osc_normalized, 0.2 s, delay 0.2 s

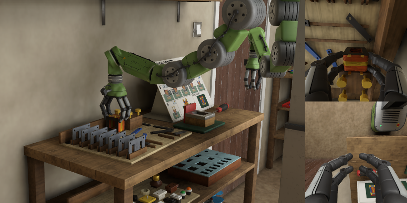R 326 -502 137, 0 0 -100, 1 100 0, 14, tips 18 -15 146, 18 15 146, -18 15 147, -18 -15 147. L 628 198 68, -1 0 -100, 100 7 -1, 55, tips 18 34 146, 18 -37 146, -18 -36 146, -18 35 146. Base. Camera -511 1512 536, 57 -79 -22, -81 -59 2

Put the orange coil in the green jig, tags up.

[0.000, 0.000, 0.000, 0.000, 0.000, 0.000, 0.77, 0.000, 0.000, 0.000, 0.000, 0.000, 0.000, 0.000, 0.000, 0.000, 0.000, 0.000, 0.000, -0.003, -0.004, 0.088, 0.000, 0.000, 0.000, 0.36, 0.000, 0.000, 0.000, 0.000, 0.000, 0.000, 0.000, 0.000, 0.000, 0.000, 0.000, 0.000, 0.000, 0.000, 0.000]
